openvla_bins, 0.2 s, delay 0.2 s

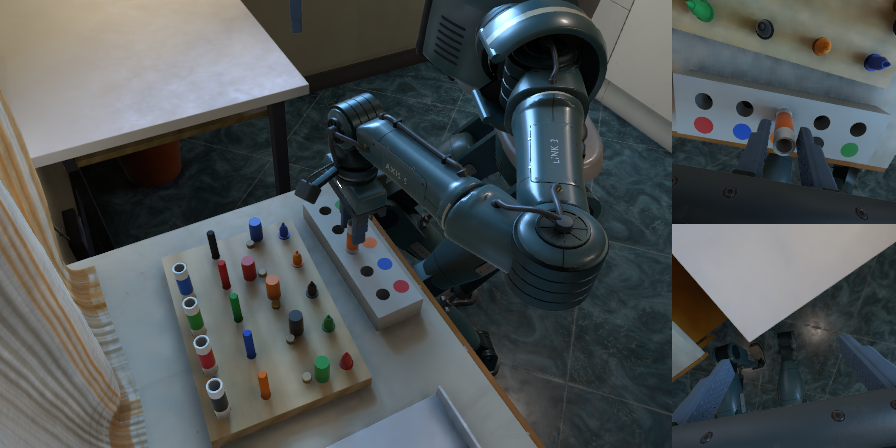R -79 -420 1070, -1 68 74, -7 -73 67, 110. L 27 7 858, 0 67 74, -43 -67 61, 28. Base. Camera 727, 1 -68 -74

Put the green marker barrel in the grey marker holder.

128 128 128 128 128 128 255 128 122 121 128 128 128 65 128 128 128
